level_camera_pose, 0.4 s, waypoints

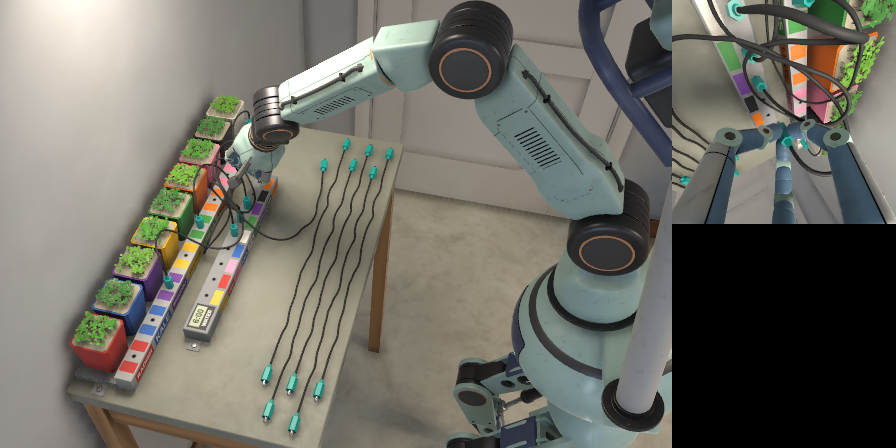R -170 940 1001, -28 86 43, -47 -51 72, 7, tips 0 -11 143, 11 6 144, -10 5 143. Base. Camera 1909, 0 74 67, 100 0 0
R458735500472586543453449572007t500500500i500500500m500500500 B500500500

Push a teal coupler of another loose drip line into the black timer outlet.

R458740502471585543453448571031t500526481i465480467m535481467
